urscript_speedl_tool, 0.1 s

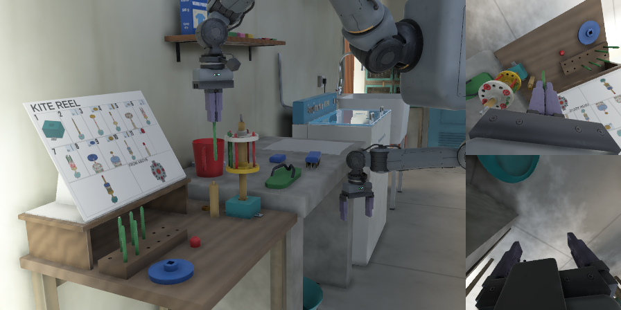R 432 549 1494, 0 100 0, 95 0 31, 94. L -52 133 1115, -1 100 0, -89 -1 -45, 7. Base. Camera 1147, -1 21 98, 100 3 0

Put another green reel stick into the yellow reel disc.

speedl(in_tool([0.000, 0.000, 0.000, 0.00, 0.00, 0.00]), a=5) # right
rq_move(0) # right
speedl(in_tool([-0.056, -0.185, -0.128, 0.00, 0.00, -0.12]), a=5) # left
rq_move(254) # left
set_base([0.000, 0.000, 0.00])
